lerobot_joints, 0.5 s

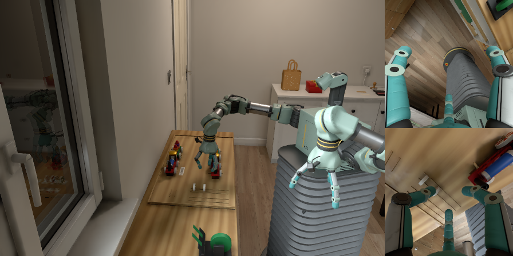R joints 98 37 -99 91 -118 103 25, 549 -208 904, 4 -2 -100, -100 6 -4, 57, tips 0 -37 147, 32 18 147, -32 18 147. L joints 148 66 -117 105 -117 142 -48, 364 399 1131, 0 0 -100, 85 -52 0, 142, tips 0 82 147, 71 -41 147, -71 -41 147. Torso joints 295. Base. Camera 965 1107 1697, -23 -89 -39, -97 25 0
{"right_j1.pos": 98.1, "right_j2.pos": 36.7, "right_j3.pos": -98.9, "right_j4.pos": 91.5, "right_j5.pos": -118.5, "right_j6.pos": 102.9, "right_j7.pos": 25.4, "right_grip.pos": 40, "right_thumb_x.pos": 0.0, "right_thumb_y.pos": -36.6, "right_thumb_z.pos": 146.7, "right_index_x.pos": 31.5, "right_index_y.pos": 18.2, "right_index_z.pos": 146.7, "right_middle_x.pos": -31.9, "right_middle_y.pos": 18.2, "right_middle_z.pos": 146.8, "left_j1.pos": 148.4, "left_j2.pos": 65.9, "left_j3.pos": -117.3, "left_j4.pos": 105.1, "left_j5.pos": -116.5, "left_j6.pos": 141.9, "left_j7.pos": -48.0, "left_grip.pos": 100, "left_thumb_x.pos": 0.0, "left_thumb_y.pos": 82.0, "left_thumb_z.pos": 146.6, "left_index_x.pos": 71.1, "left_index_y.pos": -41.1, "left_index_z.pos": 146.5, "left_middle_x.pos": -71.1, "left_middle_y.pos": -41.0, "left_middle_z.pos": 146.5, "t1.pos": 294.9, "forward.pos": 0.0, "left.pos": 0.0, "turn_left.pos": 0.0}

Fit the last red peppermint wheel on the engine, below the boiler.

{"right_j1.pos": 97.5, "right_j2.pos": 30.2, "right_j3.pos": -103.3, "right_j4.pos": 93.3, "right_j5.pos": -120.6, "right_j6.pos": 94.3, "right_j7.pos": -2.6, "right_grip.pos": 40, "right_thumb_x.pos": 0.0, "right_thumb_y.pos": -36.7, "right_thumb_z.pos": 146.6, "right_index_x.pos": 31.7, "right_index_y.pos": 18.6, "right_index_z.pos": 146.7, "right_middle_x.pos": -32.0, "right_middle_y.pos": 18.3, "right_middle_z.pos": 146.8, "left_j1.pos": 148.3, "left_j2.pos": 65.8, "left_j3.pos": -117.2, "left_j4.pos": 105.1, "left_j5.pos": -116.5, "left_j6.pos": 141.9, "left_j7.pos": -48.0, "left_grip.pos": 100, "left_thumb_x.pos": 0.0, "left_thumb_y.pos": 82.0, "left_thumb_z.pos": 146.6, "left_index_x.pos": 71.1, "left_index_y.pos": -41.1, "left_index_z.pos": 146.5, "left_middle_x.pos": -71.1, "left_middle_y.pos": -41.0, "left_middle_z.pos": 146.5, "t1.pos": 294.9, "forward.pos": -0.1, "left.pos": 0.0, "turn_left.pos": 0.0}
